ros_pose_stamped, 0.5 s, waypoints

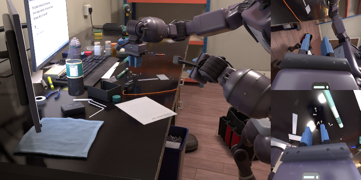R 794 -144 812, 1 0 -100, 73 -69 1, 28. L 561 211 904, 19 -95 -27, -44 -32 84, 35. Camera 742 1308 1247, 3 -93 -37, -100 -3 0
right_pose: {position: {x: 0.7943, y: -0.1443, z: 0.8121}, orientation: {x: 0.918, y: 0.396, z: 0.005, w: 0.002}}
right_gripper: {position: 0.0276}
left_pose: {position: {x: 0.5614, y: 0.2108, z: 0.9040}, orientation: {x: 0.785, y: -0.129, z: 0.213, w: 0.567}}
left_gripper: {position: 0.0354}

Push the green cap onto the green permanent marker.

right_pose: {position: {x: 0.7417, y: -0.1023, z: 0.8109}, orientation: {x: 0.983, y: 0.181, z: 0.006, w: 0.000}}
left_pose: {position: {x: 0.5613, y: 0.2109, z: 0.9043}, orientation: {x: 0.785, y: -0.129, z: 0.213, w: 0.567}}
